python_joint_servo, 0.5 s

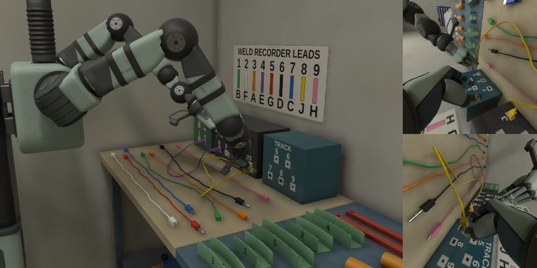R joints 127 27 -10 99 -44 -7 -120, 563 -245 97, 65 0 -76, 0 100 0, 4, tips 12 26 104, 13 48 106, 5 37 56, -8 35 49. L joints 133 -12 31 95 -6 10 -79, 552 -118 165, 65 0 -76, 0 100 0, 13, tips 13 -21 105, 13 -58 105, 5 -37 62, -9 -34 55. Torso joints 765. Base. Camera -24 -1123 466, 43 87 -24, 90 -44 0
right.servo_j([2.214, 0.463, -0.171, 1.723, -0.766, -0.117, -2.090])
right.gripper.move(0.004)
right.move_thumb(0.012, 0.026, 0.104)
right.move_index(0.013, 0.048, 0.106)
right.move_middle(0.005, 0.037, 0.056)
right.move_ring(-0.008, 0.035, 0.049)
left.servo_j([2.314, -0.216, 0.536, 1.650, -0.106, 0.178, -1.385])
left.gripper.move(0.013)
left.move_thumb(0.013, -0.021, 0.105)
left.move_index(0.013, -0.058, 0.105)
left.move_middle(0.005, -0.037, 0.062)
left.move_ring(-0.009, -0.034, 0.055)
torso.move(0.765)
base.move(0.000, 0.000, 0.000)

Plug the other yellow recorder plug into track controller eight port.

right.servo_j([2.127, 0.452, -0.114, 1.582, -0.757, -0.149, -2.028])
right.gripper.move(0.000)
right.move_thumb(0.013, 0.034, 0.103)
right.move_index(0.014, 0.041, 0.104)
right.move_middle(0.005, 0.036, 0.056)
right.move_ring(-0.008, 0.034, 0.049)
left.servo_j([2.311, -0.216, 0.535, 1.645, -0.106, 0.176, -1.385])
left.move_index(0.013, -0.058, 0.106)
